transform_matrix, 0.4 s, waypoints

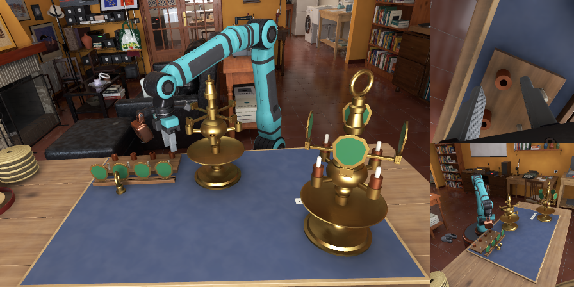R 614 -292 925, 0 0 -100, 63 78 0, 42. Base. Camera 1421 155 1405, -83 -28 -47, -28 96 -8
matrix: -0.778 0.628 0.002 0.614 0.628 0.778 0.001 -0.292 -0.001 0.002 -1.000 0.925; gripper: 0.042
base: 0.000 0.000 0.000

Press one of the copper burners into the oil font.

matrix: -0.778 0.628 0.002 0.616 0.628 0.778 0.001 -0.291 -0.001 0.002 -1.000 0.907
